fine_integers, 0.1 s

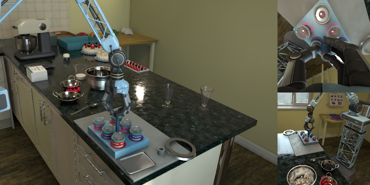R 618 -241 171, 0 -1 -100, 56 -83 1, 32, tips 0 -22 174, 30 12 174, 0 33 179, -30 11 174. Camera -229 -998 782, 73 55 -41, 61 -79 5
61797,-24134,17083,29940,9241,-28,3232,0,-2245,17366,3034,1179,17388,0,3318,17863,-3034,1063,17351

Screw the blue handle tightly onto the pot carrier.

62042,-23932,16473,31366,1588,-148,1737,0,2,16405,3034,993,17325,0,911,17304,-3034,1053,17356
